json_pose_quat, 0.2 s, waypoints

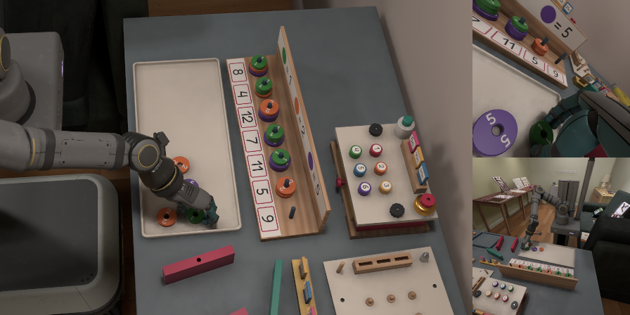R 438 -231 20, 0 0 -100, 90 -43 0, 34, tips 13 16 104, 18 62 106, 4 62 105. Base. Camera 385 -813 1226, 10 50 -86, 99 -10 6
{"arm": {"position": [0.438, -0.231, 0.020], "rotation": [0.002, -0.847, -0.532, 0.001], "gripper": 0.034, "thumb": [0.013, 0.016, 0.104], "index": [0.018, 0.062, 0.106], "middle": [0.004, 0.062, 0.105]}, "base": [0.000, 0.000, 0.000]}

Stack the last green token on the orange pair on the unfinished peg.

{"arm": {"position": [0.438, -0.231, 0.017], "gripper": 0.016, "thumb": [0.013, 0.022, 0.104], "index": [0.018, 0.059, 0.105]}}
